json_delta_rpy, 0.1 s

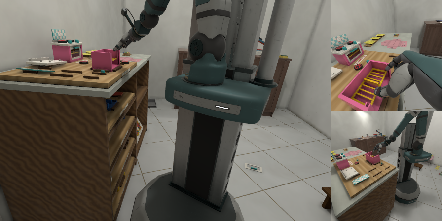R -26 -479 922, 39 -62 -69, -86 -51 -3, 38, tips 15 10 124, 15 84 126, 6 44 74. Base. Camera 656 225 1012, -79 -48 -39, -54 84 6

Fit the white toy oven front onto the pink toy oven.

{"arm": {"position": {"x": -0.2, "y": -0.2, "z": 1.0}}}
